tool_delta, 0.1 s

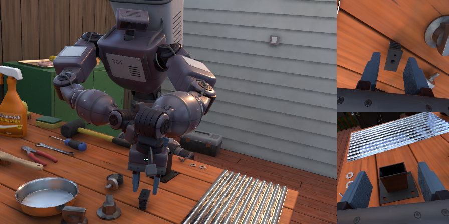R -3 379 972, 77 26 -59, -61 -1 -79, 76. L -20 409 749, -1 100 1, -100 -1 9, 40. Camera 474, 2 26 96, 100 -9 0

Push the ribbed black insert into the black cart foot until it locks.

R500500500 L500500500
